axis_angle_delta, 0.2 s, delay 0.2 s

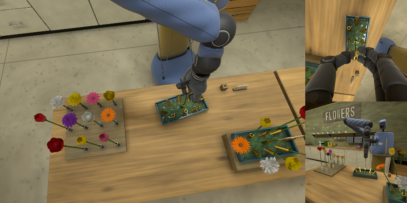R 640 -309 1021, -3 0 -100, -100 -1 3, 4, tips 0 -13 176, 15 13 178, -15 13 178. Base. Camera 869 -557 1711, -33 11 -94, 33 95 -1

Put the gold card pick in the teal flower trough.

position: -0.1 0.0 -0.8; rotation: 0.20 -0.97 0.17 0.1; gripper: 0.0; thumb: 0.0 0.7 -0.3; index: 0.0 -0.5 -0.2; middle: 0.0 -0.5 -0.2
base: 0.0 0.0 0.0
